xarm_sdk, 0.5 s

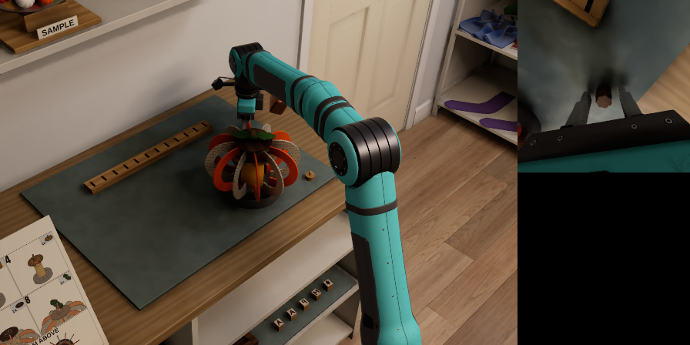R 856 -152 29, 0 0 -100, 78 -62 0, 48. Base. Camera -365 741 1176, 60 -46 -65, -59 -81 3
arm.set_servo_cartesian([855.5, -152.0, 29.3, 180.0, -0.2, 51.5])
arm.set_gripper_position(369)
base.move(0.0, 0.0, 0.0)

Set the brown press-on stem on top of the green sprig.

arm.set_servo_cartesian([855.8, -152.0, 29.3, 180.0, -0.2, 51.5])
arm.set_gripper_position(2)
base.move(0.0, -0.1, 0.0)
